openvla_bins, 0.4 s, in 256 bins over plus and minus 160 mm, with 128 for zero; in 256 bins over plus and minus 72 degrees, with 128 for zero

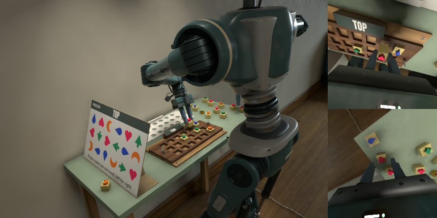R 445 -39 1411, 9 92 39, -89 25 -37, 46. L 123 54 1239, 30 95 2, 74 -25 62, 28. Base. Camera 628, -9 -91 -40

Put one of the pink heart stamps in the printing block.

128 128 129 128 128 128 107 129 136 132 128 128 128 58 128 128 128
